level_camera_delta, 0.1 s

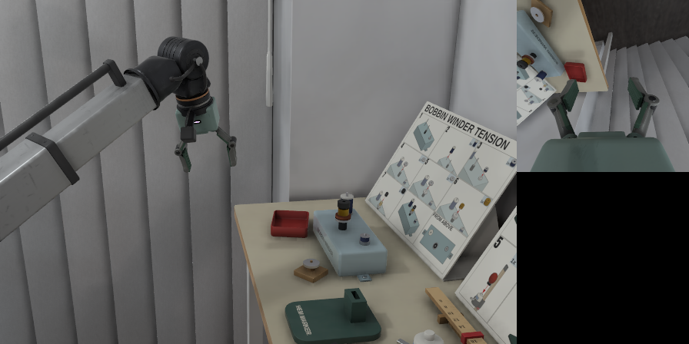R -97 365 1095, 17 96 22, -99 16 7, 82. Base. Camera 576, 0 33 94, 100 0 0

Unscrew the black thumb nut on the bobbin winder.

R542498503534566513496 B500500500
